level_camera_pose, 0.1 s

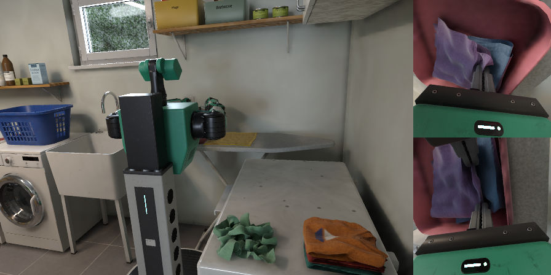R -52 481 1978, -36 89 -27, 25 38 89, 2. L -146 480 2001, 16 89 -42, 25 38 89, 2. Base. Camera 551, -2 26 97, 100 6 0
R487620744464589473525538589002 L463620750516589458525538589002 B500500500

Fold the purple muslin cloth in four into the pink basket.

R487620744464590474525536590013 L463620750516590460525536590013
